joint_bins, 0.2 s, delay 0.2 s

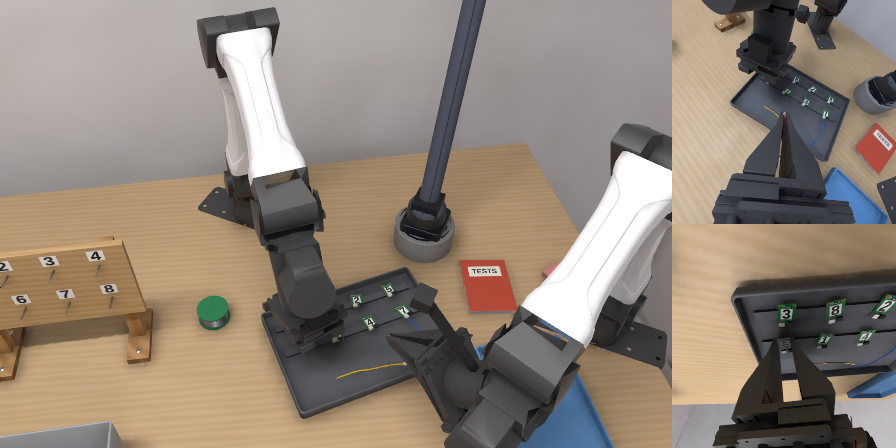R joints 43 5 121 40 86 -12, 273 -99 23, 13 21 -97, -82 57 1, 17. L joints 18 12 113 57 37 87, 296 52 133, -27 -76 -60, -94 34 -1, 4. Camera 732 169 795, -64 -29 -71, -41 91 0

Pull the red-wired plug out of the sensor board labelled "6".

128 128 128 128 128 128 108 128 128 128 128 128 128 0
